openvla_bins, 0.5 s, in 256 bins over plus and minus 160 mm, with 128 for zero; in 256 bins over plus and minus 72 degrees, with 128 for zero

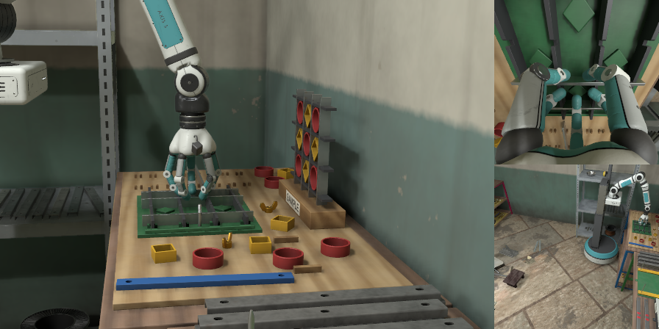R -123 63 1407, 0 98 20, -72 -14 68, 39, tips 0 -30 146, 28 -9 146, 17 23 145, -14 19 145, -26 -8 144. Base. Camera 414, 1 -98 -21

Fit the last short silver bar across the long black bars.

128 91 161 127 157 134 77 128 129 128 127 128 128 125 125 129 127 129 128 134 130 129 128 128 128
